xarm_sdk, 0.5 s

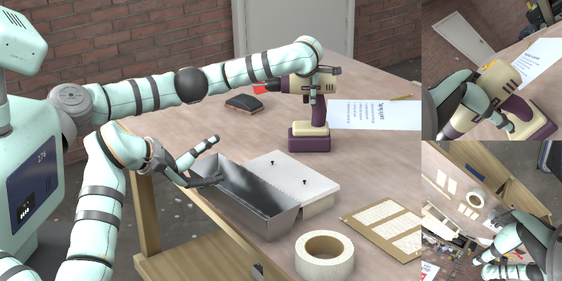R 490 6 286, 76 64 11, -4 22 -97, 78, tips 13 -6 104, 18 85 105, 4 85 105. L 588 615 164, 3 22 -98, 12 -97 -21, 69, tips 13 15 102, 19 -69 108, 3 -66 106. Camera 777 -922 823, -27 85 -46, 96 26 -7
right.set_servo_cartesian([490.2, 6.2, 285.7, -83.5, 11.2, -48.9])
right.set_gripper_position(824)
right.move_thumb(13.0, -5.9, 104.5)
right.move_index(18.0, 84.6, 105.1)
right.move_middle(3.6, 85.0, 105.1)
left.set_servo_cartesian([588.4, 614.6, 163.5, -167.7, -3.0, 6.5])
left.set_gripper_position(732)
left.move_thumb(12.9, 14.6, 101.7)
left.move_index(19.5, -68.5, 108.2)
left.move_middle(3.0, -66.2, 106.2)

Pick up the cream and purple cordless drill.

right.set_servo_cartesian([490.0, 6.5, 285.7, -83.5, 11.2, -49.0])
right.set_gripper_position(829)
right.move_index(18.0, 84.8, 105.0)
right.move_middle(3.7, 84.4, 104.7)
left.set_servo_cartesian([588.4, 614.9, 162.6, -167.7, -3.0, 6.5])
left.set_gripper_position(0)
left.move_thumb(17.7, -32.9, 102.1)
left.move_index(17.7, -37.2, 100.0)
left.move_middle(4.0, -33.2, 89.0)
